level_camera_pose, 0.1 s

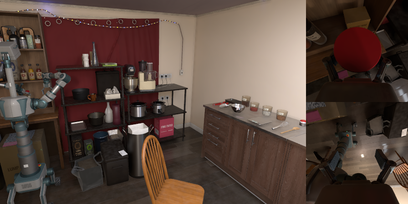R -1233 524 2135, 0 100 0, 96 0 28, 96. L -1576 564 2249, -3 62 79, 100 -1 4, 85. Base. Camera 821, 0 28 96, 100 0 0
R192631784500600500596500528096 L106641812497562579600499504085 B500500500

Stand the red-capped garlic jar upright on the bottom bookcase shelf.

L106641813497562579600499504076 B500499500
